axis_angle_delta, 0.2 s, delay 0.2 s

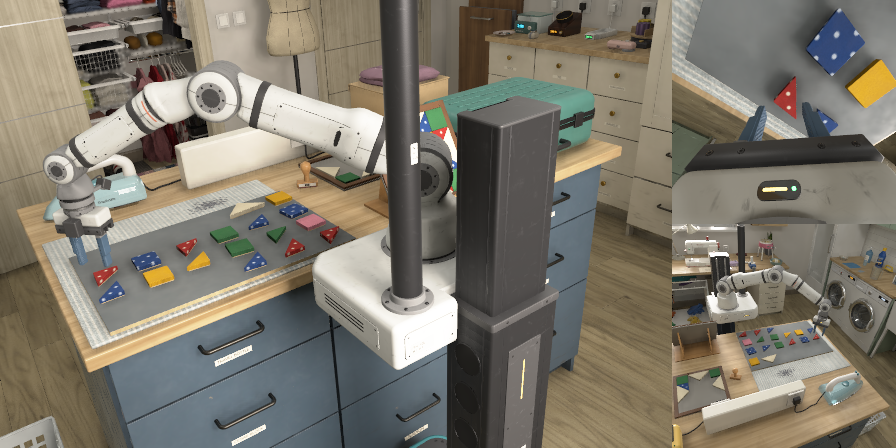R 529 539 58, 0 0 -100, -74 -68 0, 52. Base. Camera -760 692 683, 77 -46 -45, -55 -83 -8

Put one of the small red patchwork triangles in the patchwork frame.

position: 0.1 -0.3 -3.0; rotation: -0.06 0.05 -1.00 1.4; gripper: 3.2
